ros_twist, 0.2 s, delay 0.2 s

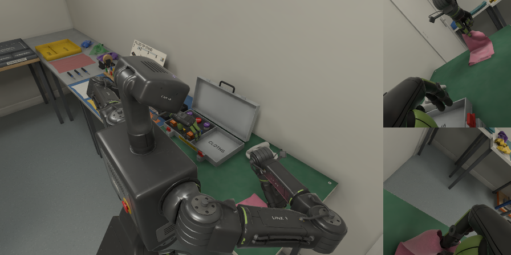R 412 -178 104, 0 11 -99, 2 -99 -11, 0, tips 14 37 125, 23 47 124, 7 50 126, -10 43 56, -22 42 51. L 374 311 131, 16 -31 -94, -40 85 -35, 50, tips 15 -15 124, 24 -79 125, 6 -79 125, -10 -40 66, -22 -39 60. Base. Camera -142 -480 937, 43 66 -62, 83 -56 -2

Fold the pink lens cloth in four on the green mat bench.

right_twist: {linear: {x: -0.001, y: 0.042, z: 0.000}, angular: {x: -0.29, y: 0.00, z: 0.00}}
right_gripper: {position: 0.000}
right_thumb: {thumb_x: 0.000, thumb_y: 0.000, thumb_z: 0.000}
right_index: {index_x: 0.000, index_y: 0.000, index_z: 0.000}
right_middle: {middle_x: 0.000, middle_y: 0.000, middle_z: 0.000}
right_ring: {ring_x: 0.000, ring_y: 0.000, ring_z: 0.000}
right_little: {little_x: 0.000, little_y: 0.000, little_z: 0.000}
left_twist: {linear: {x: 0.000, y: 0.000, z: 0.000}, angular: {x: 0.00, y: 0.00, z: 0.00}}
left_gripper: {position: 0.049}
left_thumb: {thumb_x: 0.000, thumb_y: 0.000, thumb_z: 0.000}
left_index: {index_x: 0.000, index_y: 0.000, index_z: 0.000}
left_middle: {middle_x: 0.000, middle_y: 0.000, middle_z: 0.000}
left_ring: {ring_x: 0.000, ring_y: 0.000, ring_z: 0.000}
left_little: {little_x: 0.000, little_y: 0.000, little_z: 0.000}
cmd_vel: {linear: {x: 0.000, y: 0.000}, angular: {z: 0.00}}
